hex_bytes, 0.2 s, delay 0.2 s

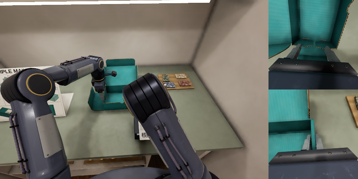R 31 610 558, -3 72 69, 100 -4 8, 14. L -195 566 517, 0 100 2, 8 2 -100, 79. Base. Head -4 46. Camera 1506, 0 72 69, 100 0 0

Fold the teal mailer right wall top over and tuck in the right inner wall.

7F17FF80F800800800DEC7D27FA6D37CD8CF4C9044800800800800800
